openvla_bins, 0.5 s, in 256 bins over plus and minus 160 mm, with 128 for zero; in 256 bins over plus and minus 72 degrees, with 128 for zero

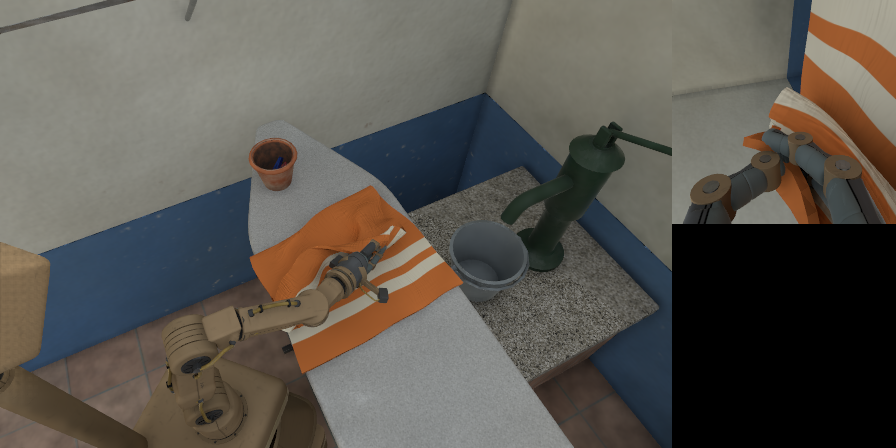R 89 50 979, 58 -44 68, -20 74 65, 0, tips 0 2 117, 10 -6 119, -10 6 124. Camera 1791, -3 -58 -82

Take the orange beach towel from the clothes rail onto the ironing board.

118 147 120 114 136 119 1 128 128 128 128 128 128 128 128 128
